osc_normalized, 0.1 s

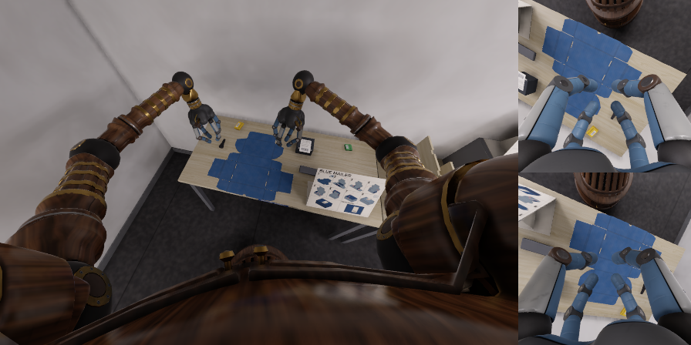R 650 -218 391, -22 21 -95, 72 69 -2, 42, tips 0 -30 179, 31 0 179, 0 31 179, -31 0 179. L 750 140 370, -22 -21 -95, -73 69 2, 41, tips 0 30 178, 30 0 179, 0 -30 179, -30 0 179. Base. Camera 104 -10 1075, 49 -7 -87, -15 -99 0

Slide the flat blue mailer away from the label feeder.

[0.001, -0.002, -0.001, 0.000, 0.000, 0.000, 0.58, 0.000, 0.000, 0.000, 0.000, 0.000, 0.000, 0.000, 0.000, 0.000, 0.000, 0.000, 0.000, 0.001, -0.002, 0.000, 0.000, 0.000, 0.000, 0.58, 0.000, 0.000, 0.000, 0.000, 0.000, 0.000, 0.000, 0.000, 0.000, 0.000, 0.000, 0.000, 0.011, 0.189, -0.060]
